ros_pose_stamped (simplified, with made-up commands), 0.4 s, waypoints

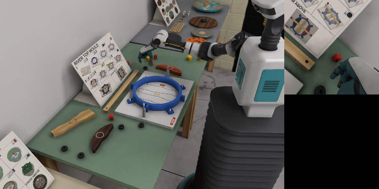R 490 -629 56, 0 1 -100, 97 -23 0, 30, tips 15 16 124, 15 79 126, 6 44 75, -10 41 66, -22 39 59. Base. Camera 442 907 970, 4 -79 -61, -100 -4 -1
pose: {position: {x: 0.4904, y: -0.6290, z: 0.0564}, orientation: {x: -0.784, y: -0.620, z: -0.002, w: 0.002}}
gripper: {position: 0.0302}
thumb: {thumb_x: 0.0154, thumb_y: 0.0160, thumb_z: 0.1245}
index: {index_x: 0.0153, index_y: 0.0788, index_z: 0.1256}
middle: {middle_x: 0.0060, middle_y: 0.0435, middle_z: 0.0747}
ring: {ring_x: -0.0100, ring_y: 0.0406, ring_z: 0.0658}
little: {little_x: -0.0215, little_y: 0.0388, little_z: 0.0595}
base: {forward: 0.0000, left: 0.0000, turn_left: 0.000}

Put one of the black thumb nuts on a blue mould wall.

pose: {position: {x: 0.4907, y: -0.6287, z: 0.0497}, orientation: {x: -0.784, y: -0.620, z: -0.003, w: 0.000}}
gripper: {position: 0.0198}
thumb: {thumb_x: 0.0153, thumb_y: 0.0203, thumb_z: 0.1235}
index: {index_x: 0.0154, index_y: 0.0728, index_z: 0.1247}
middle: {middle_x: 0.0060, middle_y: 0.0435, middle_z: 0.0734}
ring: {ring_x: -0.0100, ring_y: 0.0396, ring_z: 0.0658}
little: {little_x: -0.0205, little_y: 0.0388, little_z: 0.0595}
base: {forward: -0.0002, left: 0.0001, turn_left: 0.000}
